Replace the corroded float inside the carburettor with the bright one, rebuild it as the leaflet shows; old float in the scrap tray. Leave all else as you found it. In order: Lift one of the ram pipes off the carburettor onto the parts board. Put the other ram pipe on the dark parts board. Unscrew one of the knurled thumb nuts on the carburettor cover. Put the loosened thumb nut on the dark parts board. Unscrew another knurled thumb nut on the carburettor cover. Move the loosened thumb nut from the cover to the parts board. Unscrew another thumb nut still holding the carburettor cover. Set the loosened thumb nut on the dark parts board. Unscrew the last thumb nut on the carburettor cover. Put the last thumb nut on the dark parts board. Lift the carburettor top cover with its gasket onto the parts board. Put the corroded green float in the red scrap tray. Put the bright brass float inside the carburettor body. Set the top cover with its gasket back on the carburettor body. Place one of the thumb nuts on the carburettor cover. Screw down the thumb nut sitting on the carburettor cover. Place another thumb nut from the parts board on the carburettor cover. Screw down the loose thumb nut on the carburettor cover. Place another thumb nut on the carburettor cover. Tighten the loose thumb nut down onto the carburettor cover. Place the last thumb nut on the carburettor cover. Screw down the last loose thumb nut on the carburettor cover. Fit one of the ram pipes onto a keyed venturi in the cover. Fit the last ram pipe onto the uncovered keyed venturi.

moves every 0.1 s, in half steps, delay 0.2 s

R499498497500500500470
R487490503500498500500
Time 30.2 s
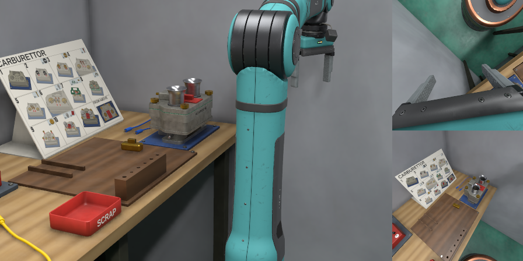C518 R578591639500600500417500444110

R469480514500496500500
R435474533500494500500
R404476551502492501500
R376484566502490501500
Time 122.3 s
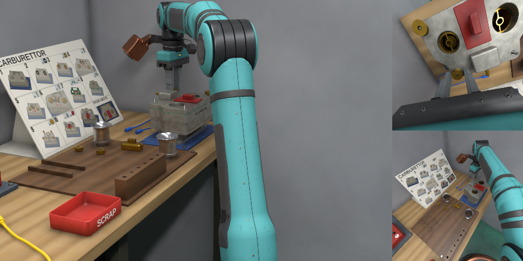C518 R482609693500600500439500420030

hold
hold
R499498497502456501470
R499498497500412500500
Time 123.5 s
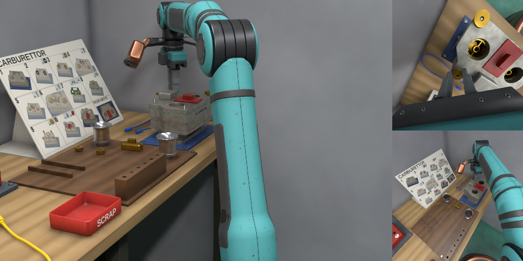C518 R482609693500600500548500412022

R500496496500366500500
R500496496500374500500
R500496496500410500500
R500496496500460500510
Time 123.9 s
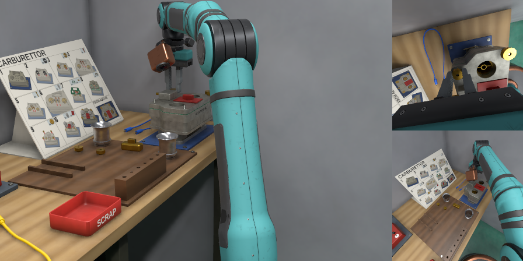C518 R482609693500600500596500471022

R500496496500528500508
R499496497500582500500
R499498497500618500500
R499498497500630500500
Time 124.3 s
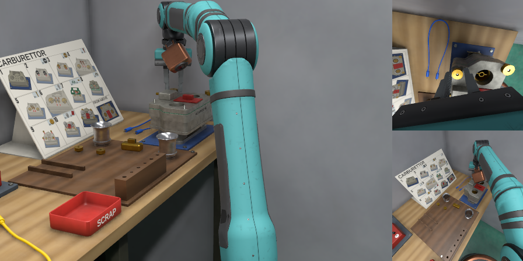C518 R482609692500600500599500489030

R499498497500634500500
R499496497500634500500
R499498497502634501500
R499498497502634501500
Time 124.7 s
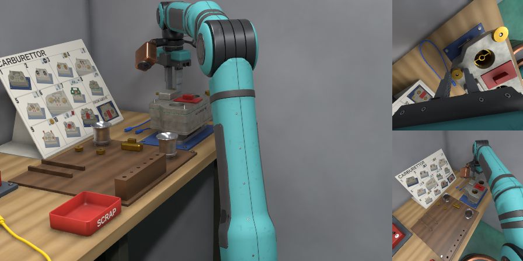C518 R482609692500600500565500424030

R499496497502634501500
R499496497500632500500
R499496497500632500500
R499498497502626501500
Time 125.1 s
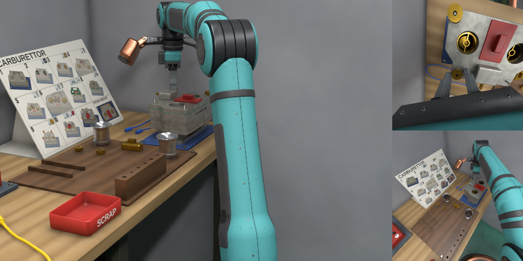C518 R482609693500600500492500400030

R499498497502590501500
R500496496502540501470
R500496496500470500500
R500496496500416500500
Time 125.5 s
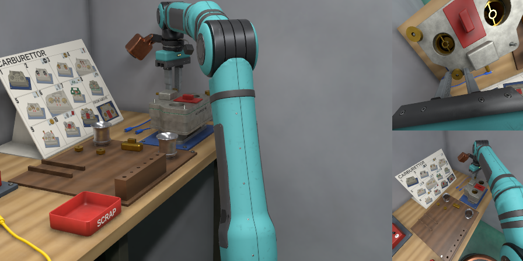C518 R482609693500600500432500427029

R500496496500380500500
R500496496500368500500
R500496496500364500500
R500496496500364500500
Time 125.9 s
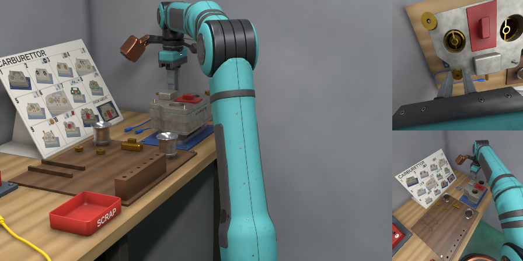C518 R482609693500600500471500404022

R500496496500364500500
R500496496500366500500
R500496496500366500500
R500496496500366500500
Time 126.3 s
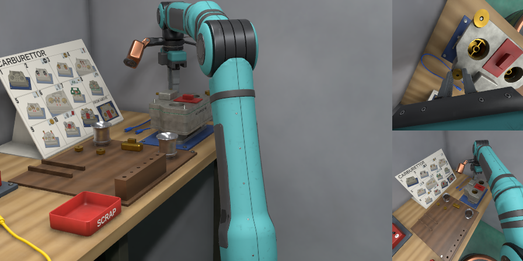C518 R482609693500600500547500412022

R500496496500364500500
R500496496500372500500
R500496496500408500500
R500496496500458500510
